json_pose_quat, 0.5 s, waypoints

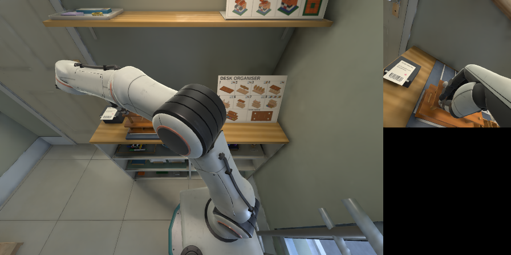R 559 436 200, 2 0 -100, 96 -28 2, 0, tips 22 58 176, 34 73 178, 9 78 178, -14 57 89, -30 56 80. Base. Camera 16 147 656, 64 -8 -77, -12 -99 0
{"arm": {"position": [0.559, 0.436, 0.200], "rotation": [0.004, 0.801, 0.599, 0.009], "gripper": 0.000, "thumb": [0.022, 0.058, 0.176], "index": [0.034, 0.073, 0.178], "middle": [0.009, 0.078, 0.178], "ring": [-0.014, 0.057, 0.089], "little": [-0.030, 0.056, 0.080]}, "base": [0.000, 0.000, 0.000]}

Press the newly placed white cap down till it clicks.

{"arm": {"position": [0.558, 0.437, 0.196], "rotation": [0.003, 0.801, 0.598, 0.000], "thumb": [0.022, 0.066, 0.173], "index": [0.033, 0.069, 0.177], "middle": [0.009, 0.072, 0.176], "ring": [-0.014, 0.058, 0.086], "little": [-0.030, 0.057, 0.078]}}
